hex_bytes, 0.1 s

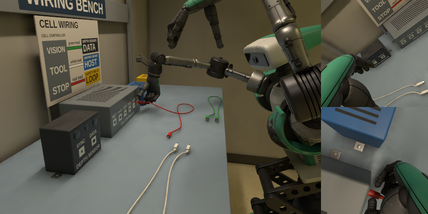R -92 323 1083, -49 69 -54, 25 70 67, 12, tips 17 28 107, 17 66 108, 7 44 74, -10 40 64, -22 40 58. L 91 31 631, 0 100 0, 98 0 -21, 96, tips 15 12 123, 21 -106 124, 4 -106 125, -13 -107 122, -28 -104 102. Base. Camera 370, 0 30 95, 100 0 0

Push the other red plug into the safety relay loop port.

7CA7C76E17E57B57C7E008008008008008008008008008008007FF81180E7FA814800800800800800800000800800800800800800800800800800800800800800800800800800
